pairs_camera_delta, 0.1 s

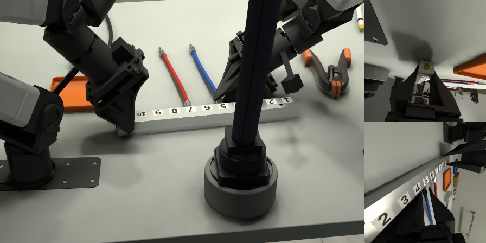R 67 -37 1022, -83 51 20, -53 -64 -56, 18. L -91 0 976, 63 58 53, -16 -57 81, 30. Camera 578, -1 -82 -58

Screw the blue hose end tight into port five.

R: position x=+0 y=+0 z=-1 rotation rx=-0.1 ry=-2.1 rz=+2.2 | L: grip=-10
